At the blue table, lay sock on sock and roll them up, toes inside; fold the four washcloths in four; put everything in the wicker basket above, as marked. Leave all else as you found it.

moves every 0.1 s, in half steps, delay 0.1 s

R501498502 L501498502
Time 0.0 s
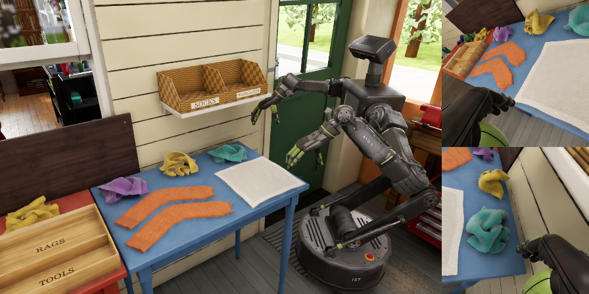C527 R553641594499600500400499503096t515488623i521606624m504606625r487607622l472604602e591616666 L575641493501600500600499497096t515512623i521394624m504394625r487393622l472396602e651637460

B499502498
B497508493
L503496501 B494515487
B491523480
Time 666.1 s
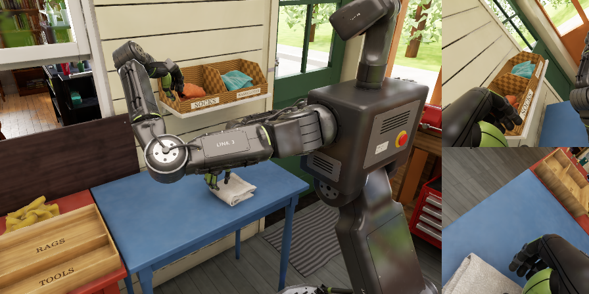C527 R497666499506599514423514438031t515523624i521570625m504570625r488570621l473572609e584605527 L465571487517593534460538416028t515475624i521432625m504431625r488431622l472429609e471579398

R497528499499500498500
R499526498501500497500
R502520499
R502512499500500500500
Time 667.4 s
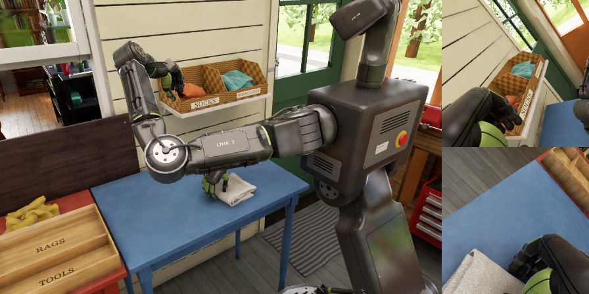C527 R496675498509599514423516438032t515523624i521570625m504570625r488570621l473572609e581609522 L465571487517593534460538416028t515475624i521432625m504431625r488431622l472429609e471579398

R503504501t500501500
R503502501
hold
R504500500
Rt499500500
hold
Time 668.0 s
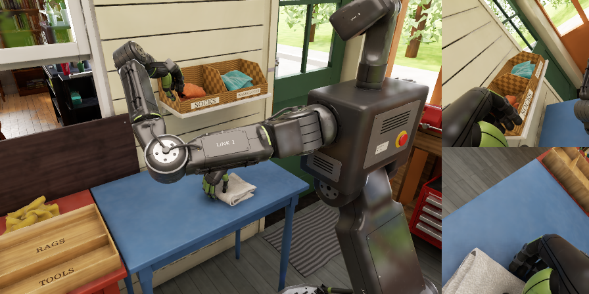C527 R496676498509599514423516438031t515524624i521570625m504570625r488570621l473572609e581609521 L465571487517593534460538416028t515475624i521432625m504431625r488431622l472429609e471579398

hold
R502500499
R502502499
hold
hold
R503502501t500501500
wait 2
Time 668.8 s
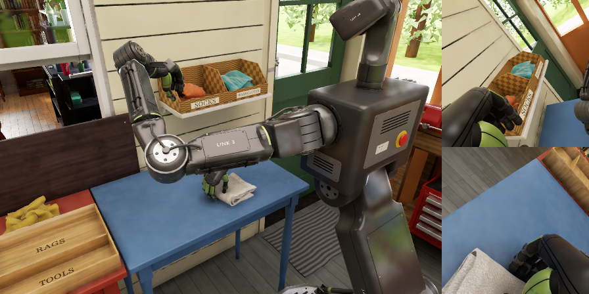C527 R496677498509599515423516438031t515523624i521570625m504570625r488570621l473572609e581609521 L465571487517593534460538416028t515475624i521432625m504431625r488431622l472429609e470579398

Rt500506500i500496500m500495500r500496500l500495500
R506502501t500505500
R507500503t500506500i500496500m500495500r500496500l500495500
R508502505t500501500i500496500m500495500r500496500l500496500
R508502505i500496500m500495500r500496500l500496500
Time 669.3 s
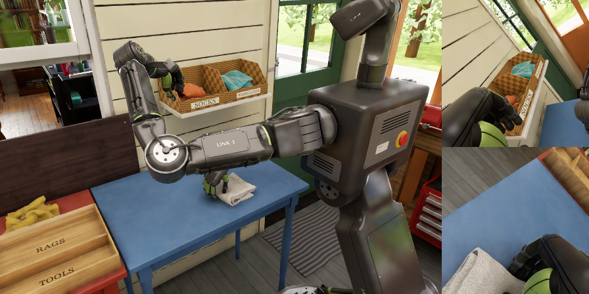C527 R497677499509599515423516438025t515526625i521566625m504565625r488566621l473567609e581609521 L465571487517593534460538416028t515475624i521432625m504431625r488431622l472429609e470579398

R509502504i500495500m500495500r500496500l500496500
R510502505i500495500m500494500r500496500l500496500
R512504507i500495500m500494500r500496500l500496500
R510502505i500494500m500494499r500496500l500496500
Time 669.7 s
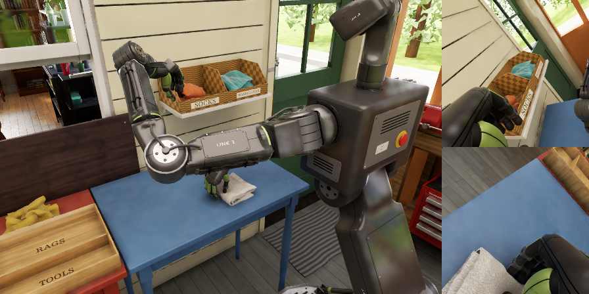C527 R497677499509599514423516438019t514526625i521561626m504560626r488561621l472562609e583609522 L465571487517593534460538416028t515475624i521432625m504431625r488431622l472429609e470579398

R508502505i500494500m500493499r500495500l500496500
Ri500493500m500493499r500495500l500496500
Ri500492499m500493499r500495500l500496500
R506504501i500491498m500492499r500495500l500495500
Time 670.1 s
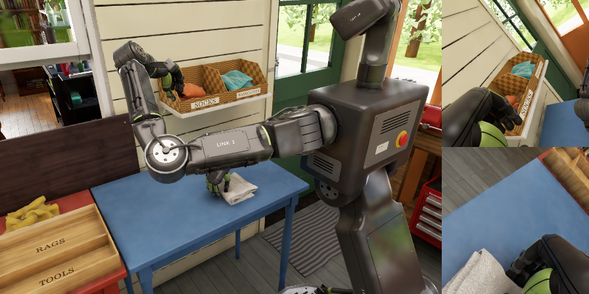C527 R498677500509599514423516438017t514524625i521556627m504555627r488555622l472556609e583610523 L465571487517593534460538416028t515475624i521432625m504431625r488431622l472429609e470579398

Rt501511498i500494498m500497498r500493500l500494500
Rt503523494i499490496m501495497
Rt504534488i498485493m501493495
Rt505536487i498484493m501492496
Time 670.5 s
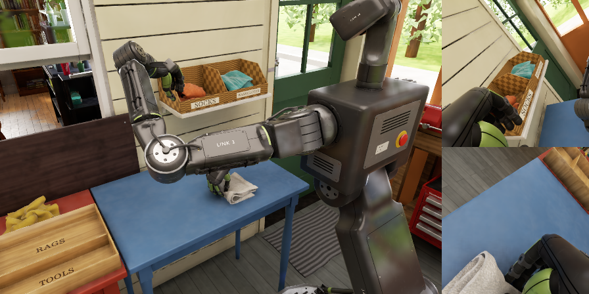C527 R498677500509599515423516438009t514526625i521549625m504550625r487548622l472550609e583610523 L465571487517593534460538416028t515475624i521432625m504431625r488431622l472429609e470579398

hold
Ri497484493m501491496
R502500499t505533487i498483492m501489496
R503492501t505534486i498483491m500489495
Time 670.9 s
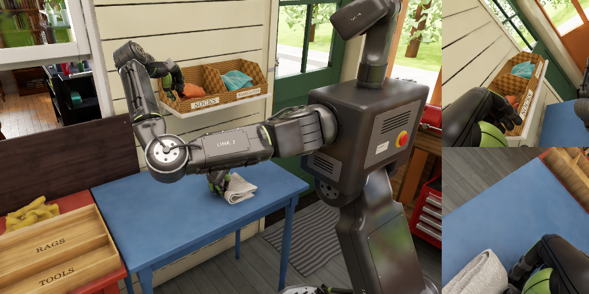C527 R498677500509599515423516438003t514531624i521548625m505550625r487547622l472549609e583610523 L465571487517593534460538416028t515475624i521432625m504431625r488431622l472429609e471579398

R504484500m499489494
R507476500
R508468502t505533486
R509466504m503490495
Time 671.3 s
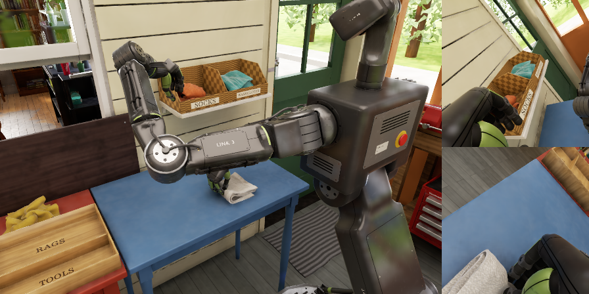C527 R499674500509599515423516438002t513532624i521549625m502548626r487547622l472549609e584609525 L465571487517593534460538416028t515475624i521432625m504431625r488431622l472429609e471579398

R508468505i498481491
R509474504
R508484502
R504492502t505534486
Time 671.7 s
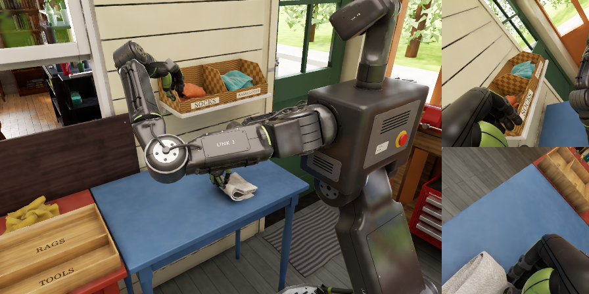C527 R500668501509599514423516438002t513532624i521549625m502548626r488547622l472549609e585606528 L465571487517593534460538416028t515475624i521432625m504431625r488431622l472429609e471579398

hold
hold
R503496498
hold
hold
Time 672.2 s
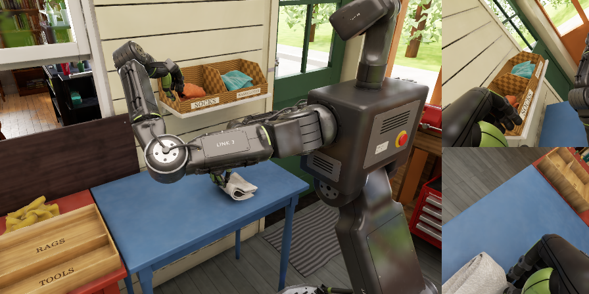C527 R500667502509599514423516438001t513532624i521549625m502549626r488547622l472549609e586606529 L465571487517593534460538416028t515475624i521432625m504431625r488431622l472429609e471579398

hold
R504494502
R507490503
R509486504
R510480505498500501500
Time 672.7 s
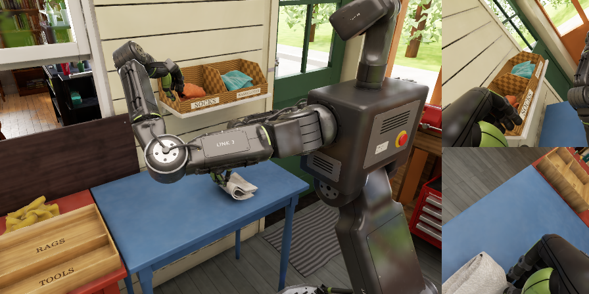C527 R501666502509599514423516438001t514532625i521549625m502549626r488547622l472549609e586605530 L465571487517593534460538416028t515475624i521432625m504431625r488431622l472429609e471579398

R514474508
R518472513498500501500
R520466513497500502500
R522462517497502502500
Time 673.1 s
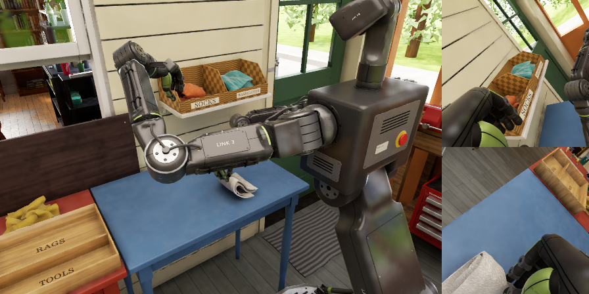C527 R503661504508599513423514438001t514532624i521549625m502549626r488547622l472549609e589604533 L465571487517593534460538416028t515475624i521432625m504431625r488431622l472429609e471579398

R525460517497502502500e522480527
R527460516497502502500
R528460518497504502500
R528462518495504503500
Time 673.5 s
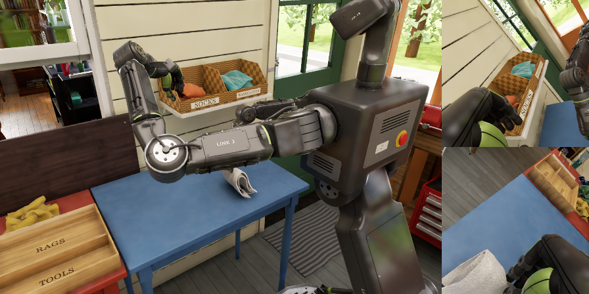C527 R508652508506599511422511439001t513532624i521549625m502549626r488547622l472549609e594601539 L465571487517593534460538416028t515475624i521432625m504431625r488431622l472429609e471579398

R529462519494504506500
R529462519496506505500
R529462519495506503500
R528462518495506503500
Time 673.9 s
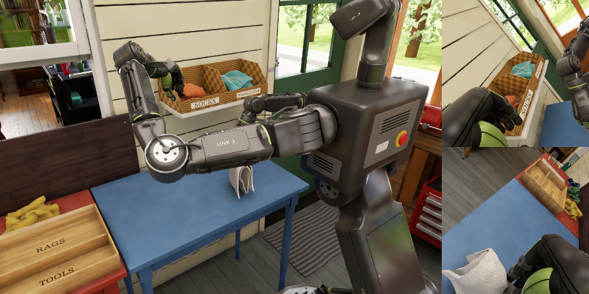C527 R514643513502600506419506442001t513533624i521549625m502549626r488547622l472549609e604598546 L465571487517593534460538416028t515475624i521432625m504431625r488431622l472429609e471579398

R528462518496510505500
R525462517496514505500
R524462515496518505500
R524460515496522505500
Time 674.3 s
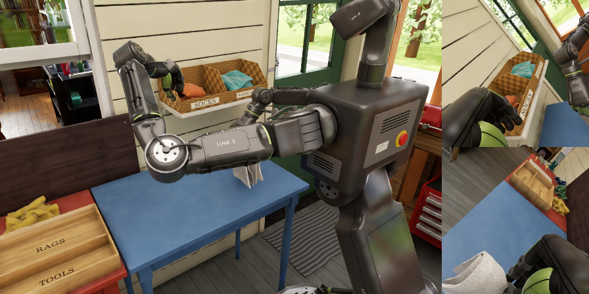C527 R519636516499600504414501449001t513533624i521549625m502549626r488547622l472549609e610597549 L465571487517593534460538416028t515475624i521432625m504431625r488431622l472429609e471579398

R524460515498522504500
R522460517498522504500
R521462515496522505500
R520464513496520505500
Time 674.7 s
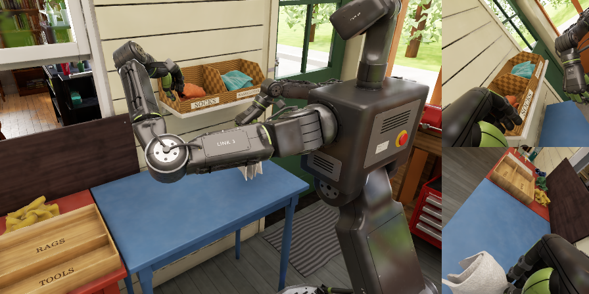C527 R523628520496600502407497464001t513533624i521549625m502549626r488547622l472549609e617594553 L465571487517593534460538416028t515475624i521432625m504431625r488431622l472429609e471579398

R519464511498518504500
R516468511498516504500
R514474508498512504500
R512480507499510503500e510488505
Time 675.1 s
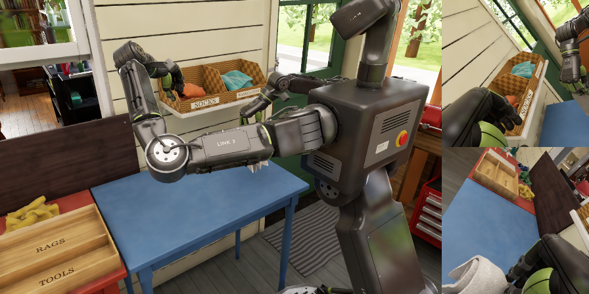C527 R527621523492600500403493477001t513533624i521549625m502549626r488547622l472549609e623592555 L465571487517593534460538416028t515475624i521432625m504431625r488431622l472429609e471579398

R509486504499508503500e508486505
R507490503e504494502
R506494501500502500500
hold
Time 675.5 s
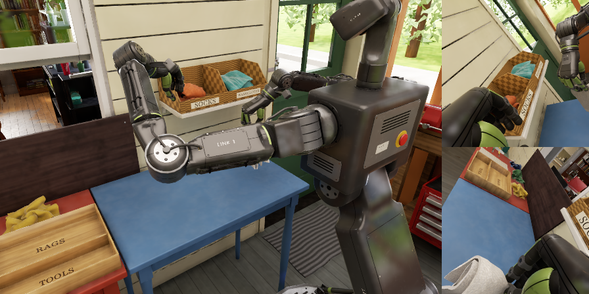C527 R528619524491600500402491481001t513533624i521549625m502549626r488547622l472549609e624590556 L465571487517593534460538416028t515475624i521432625m504431625r488431622l472429609e471579398

R502498499
hold
hold
hold
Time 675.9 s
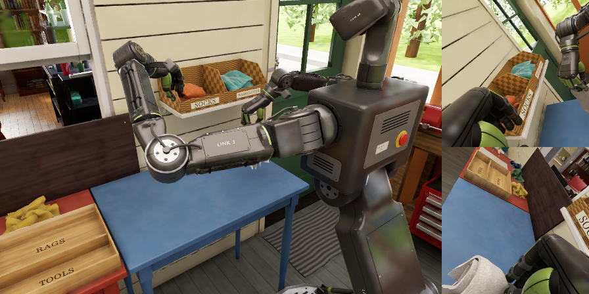C527 R527619524492600500402492481001t513533624i521549625m502549626r488547622l472549609e624590555 L465571487517593534460538416028t515475624i521432625m504431625r488431622l472429609e471579398

hold
hold
hold
hold
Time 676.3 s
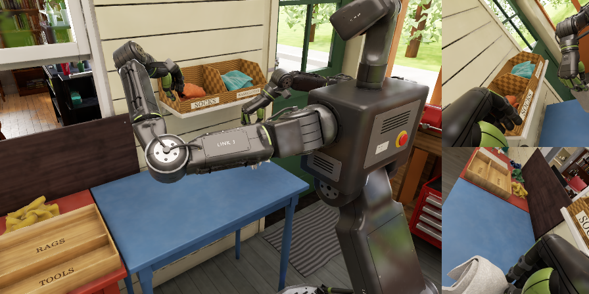C527 R527619524492600500402492481001t513533624i521549625m502549626r488547622l472549609e624590555 L465571487517593534460538416028t515475624i521432625m504431625r488431622l472429609e471579398

hold
hold
hold
hold
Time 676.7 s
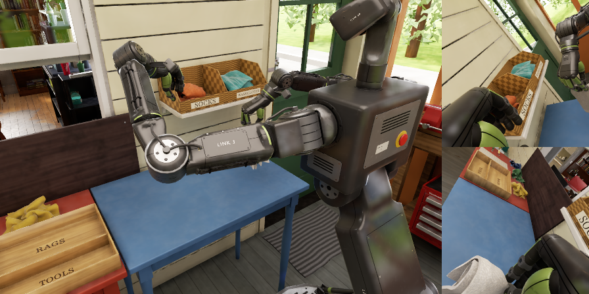C527 R527619524492600500402492481001t513533624i521549625m502549626r488547622l472549609e624590555 L465571487517593534460538416028t515475624i521432625m504431625r488431622l472429609e471579398

hold
R504494500499502503500
R506490501499504503500
R509484504499506503500
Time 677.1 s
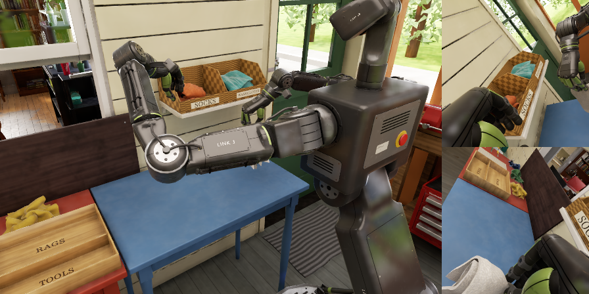C527 R528618524491600500402491482001t513533624i521549625m502549626r488547622l472549609e624590556 L465571487517593534460538416028t515475624i521432625m504431625r488431622l472429609e471579398

R510480505500508504500
R512476507500510507500
R514470508501512509500
R515464509501514509500
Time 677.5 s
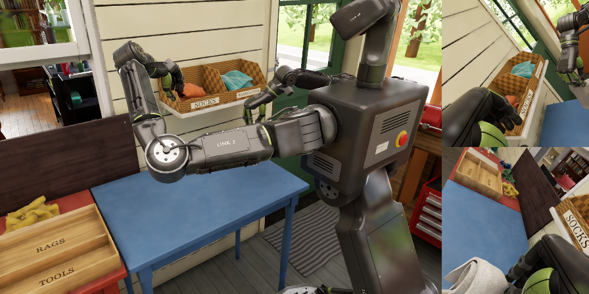C527 R529614525487599500402487489001t512533624i521549625m502549627r488547622l472549609e627589556 L465571487517593534460538416028t515475624i521432625m504431625r488431622l472429609e471579398

R515462512499516510500
R516458514500520512500
R519452514501522513500
R520452516500522514500
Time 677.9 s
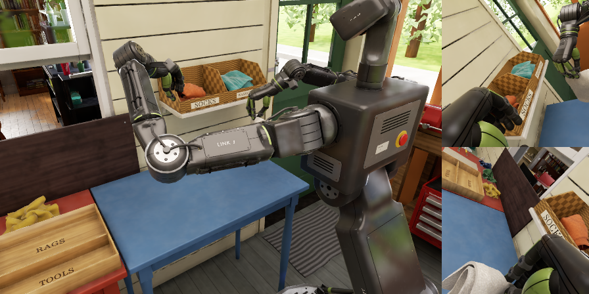C527 R532604528478597504403477504001t512533624i521549625m502549627r488547622l472549609e633586557 L465571487517593534460538416028t515475624i521432625m504431625r488431622l472429609e471579398

R518452517500522514500
R516452518501522513500
R516452518501522513500
R516454518501520513500
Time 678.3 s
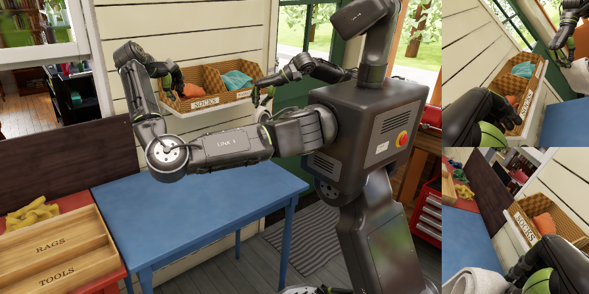C527 R535594533468594508408467520001t512533624i521549625m502549627r488547622l472549609e636584558 L465571487517593534460538416028t515475624i521432625m504431625r488431622l472429609e471579398

R516454518501520513500
R518454517504520514500
R516454518508520516500
R516454518508520516500
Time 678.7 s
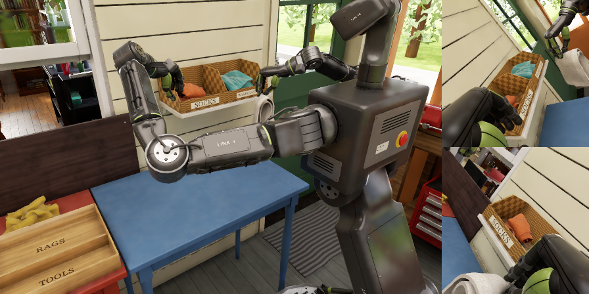C527 R538584537460590517416456532001t511533624i521549625m502550627r488547622l472549609e639581558 L465571487517593534460538416028t515475624i521432625m504431625r488431622l472429609e471579398

R515452519508520516500
R513452520510520515500e501480502
R513454520510518515500e503478501
R513456520510518515500
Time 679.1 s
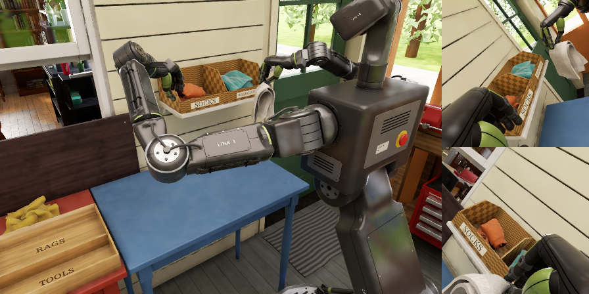C527 R540575542453584527426446540001t511534624i521549625m501550627r488547622l472549609e639579558 L465571487517593534460538416028t515475624i521432625m504431625r488431622l472429609e471579398

R511458521510520515500
R508460523510520515500
R506462525510518515500
R503468527510518515500
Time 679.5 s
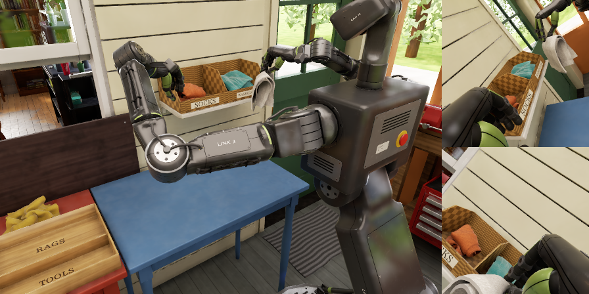C527 R541565547449576540439435545001t511534624i521549625m501550627r488547622l472549609e638576558 L465571487517593534460538416028t515475624i521432625m504431625r488431622l472429609e471579398

R501470528510518515500
R497472533510514512500
R492476536509512511500
R489480538508510509500
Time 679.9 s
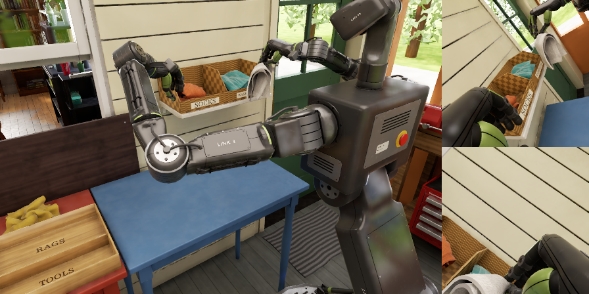C527 R540559554447568551451426547000t511534624i521549625m501550627r488547622l472549609e637575558 L465571487517593534460538416028t515475624i521432625m504431625r488431622l472429609e471579398

R488482536507508507500
R489486535507506507500
R489488531507506507500e498500501
R490490525506506506500
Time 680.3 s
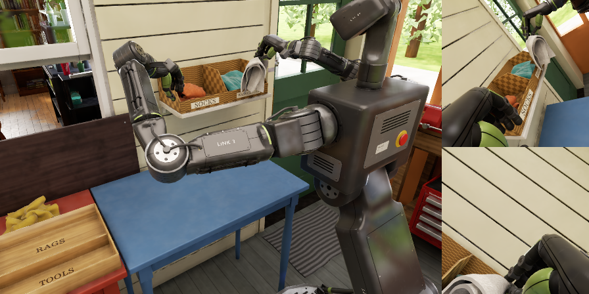C527 R537556563447562558458422546000t511534624i521549625m501550627r488547622l472549609e635576558 L465571487517593534460538416028t515475624i521432625m504431625r488431622l472429609e471579398

R494492520505504504500
R497494514502502503500
R499496510501502502500
R502496503501502502500
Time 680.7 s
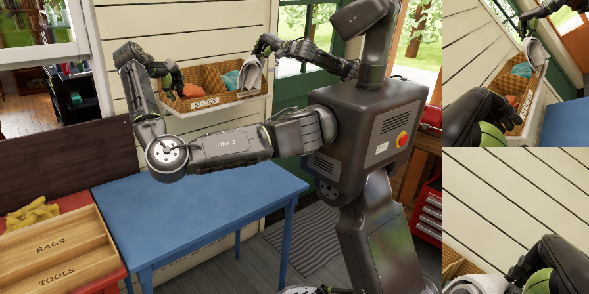C527 R535555567447559561461419545000t511534624i521549625m501550627r488547622l472549609e634576558 L465571487517593534460538416028t515475624i521432625m504431625r488431622l472429609e471579398

hold
R503498498
hold
hold
hold
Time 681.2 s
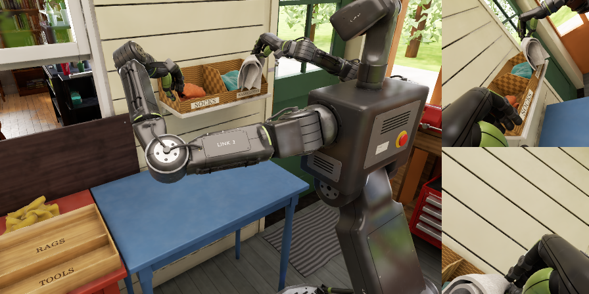C527 R535555567447559561462419545000t511534624i521549625m501550627r488547622l472549609e634576558 L465571487517593534460538416028t515475624i521432625m504431625r488431622l472429609e471579398

hold
hold
hold
hold
